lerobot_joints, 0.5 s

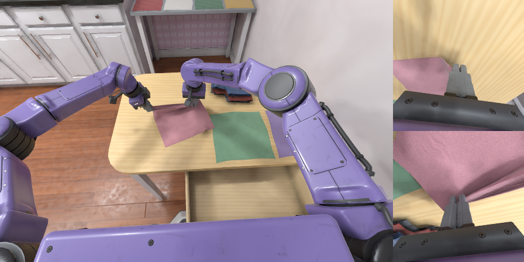R joints 102 -4 44 52 -37 -68 70, 637 -21 852, 16 -1 -99, 12 99 1, 5. L joints 85 41 84 80 73 78 111, 607 184 864, 12 -23 -97, 99 13 9, 2. Torso joints 731. Base. Head -3 58. Camera 119 -3 1432, 53 -3 -85, -5 -100 0
{"right_j1.pos": 102.0, "right_j2.pos": -3.9, "right_j3.pos": 44.1, "right_j4.pos": 52.0, "right_j5.pos": -36.7, "right_j6.pos": -68.0, "right_j7.pos": 70.1, "right_grip.pos": 6, "left_j1.pos": 85.4, "left_j2.pos": 41.3, "left_j3.pos": 83.7, "left_j4.pos": 79.6, "left_j5.pos": 72.6, "left_j6.pos": 78.4, "left_j7.pos": 111.4, "left_grip.pos": 2, "t1.pos": 730.7, "forward.pos": 0.0, "left.pos": 0.0, "turn_left.pos": 0.0, "pan.pos": -3.1, "tilt.pos": 58.0}

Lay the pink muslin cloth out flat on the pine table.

{"right_j1.pos": 100.1, "right_j2.pos": -10.7, "right_j3.pos": 33.1, "right_j4.pos": 50.4, "right_j5.pos": -56.7, "right_j6.pos": -45.5, "right_j7.pos": 75.7, "right_grip.pos": 2, "left_j1.pos": 81.6, "left_j2.pos": 35.1, "left_j3.pos": 84.1, "left_j4.pos": 67.2, "left_j5.pos": 71.8, "left_j6.pos": 72.2, "left_j7.pos": 111.4, "left_grip.pos": 0, "t1.pos": 730.4, "forward.pos": 0.0, "left.pos": 0.0, "turn_left.pos": 0.0, "pan.pos": -3.1, "tilt.pos": 57.9}
